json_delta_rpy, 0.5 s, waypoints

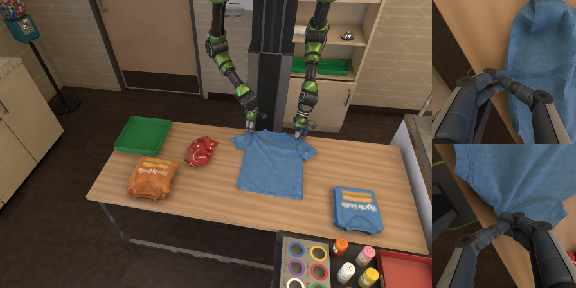R 228 -54 28, 25 0 -97, 94 -24 24, 0, tips 0 0 140, 12 3 143, -12 1 143. L 237 223 29, 0 16 -99, 87 -48 -7, 0, tips 0 0 139, 12 -2 143, -12 -3 143. Base. Camera 1405 88 1190, -65 -20 -73, -23 97 -6

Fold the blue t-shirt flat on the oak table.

{"right": {"position": {"x": -2.9, "y": -0.7, "z": -0.6}, "rotation": {"roll": 0.1, "pitch": 0.8, "yaw": 0.0}, "grip": 0.09, "thumb": {"thumb_x": 0.0, "thumb_y": -15.9, "thumb_z": 5.7}, "index": {"index_x": 0.0, "index_y": 11.9, "index_z": 3.5}, "middle": {"middle_x": 0.0, "middle_y": 13.3, "middle_z": 3.4}}, "left": {"position": {"x": -3.2, "y": 0.7, "z": -0.7}, "thumb": {"thumb_x": 0.0, "thumb_y": 11.9, "thumb_z": 5.1}, "index": {"index_x": 0.0, "index_y": -9.0, "index_z": 2.8}, "middle": {"middle_x": 0.0, "middle_y": -8.0, "middle_z": 2.7}}}
